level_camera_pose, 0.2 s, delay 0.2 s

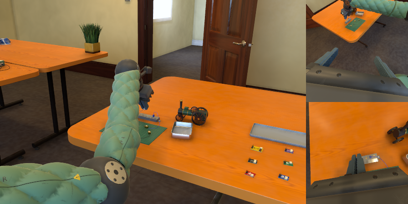R -28 415 1046, 27 82 50, 88 0 -48, 4. L -546 228 786, 76 60 23, 4 31 -95, 110. Camera 466, 1 35 93, 100 -1 0
R493604512527582550588500452004 L364557447576560523504531405110

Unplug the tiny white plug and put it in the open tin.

R489595508527581553589500454000
